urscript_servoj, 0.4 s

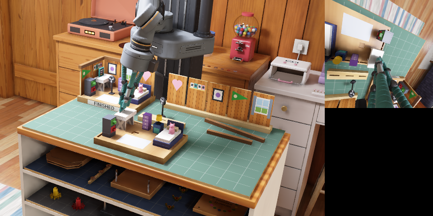R joints -38 -12 42 92 -31 58 -40, 488 356 117, 13 -17 -98, 99 -7 14, 10. Torso joints 837. Base. Camera 1321 1458 681, -62 -68 -38, -76 65 7
servoj([-0.6555, -0.2075, 0.7329, 1.6143, -0.5460, 1.0071, -0.7036])
rq_move(235)
set_torso([0.837])
set_base([0.000, 0.000, 0.0000])

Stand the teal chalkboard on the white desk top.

servoj([-0.6570, -0.2067, 0.7452, 1.6037, -0.5456, 1.0053, -0.7009])
rq_move(240)
set_base([0.000, 0.000, -0.0001])
